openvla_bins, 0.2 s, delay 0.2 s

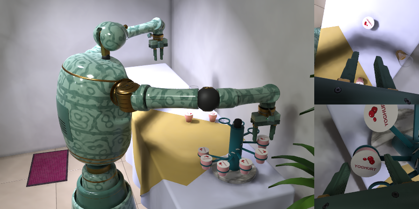R 462 146 1436, 3 91 42, -99 9 -13, 66. L 9 -294 2084, 3 91 42, 90 -20 39, 30. Base. Camera 928, -2 -90 -43

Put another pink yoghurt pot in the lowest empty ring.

127 112 120 128 128 128 152 128 128 128 128 128 128 70 128 128 128
